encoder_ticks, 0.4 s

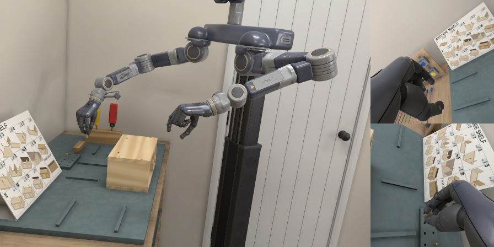R joints 48 71 -102 68 87 -36 -18, 598 -223 194, 0 0 -100, 82 57 0, 0, tips 15 41 125, 24 55 125, 6 56 125, -10 40 64, -21 39 58. L joints 98 95 -118 118 45 -2 36, 441 313 346, 40 -14 -91, -86 30 -42, 22, tips 15 -21 124, 15 -73 125, 7 -43 74, -10 -40 66, -21 -39 59. Torso joints 825. Base. Camera 1006 1330 678, -49 -84 -25, -87 48 10
2593,2854,883,2816,3043,1644,1841,0,15,41,125,24,55,125,6,56,125,-10,40,64,-21,39,58,3168,3126,707,3389,2560,2031,2461,22,15,-21,124,15,-73,125,7,-43,74,-10,-40,66,-21,-39,59,825,0,0,2048

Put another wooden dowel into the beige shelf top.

2524,2857,889,2885,3048,1610,1803,0,15,44,124,23,53,125,6,54,124,-10,40,64,-21,39,58,3167,3128,708,3389,2561,2031,2462,22,15,-20,124,15,-73,125,7,-43,74,-10,-40,66,-21,-39,60,824,0,0,2048
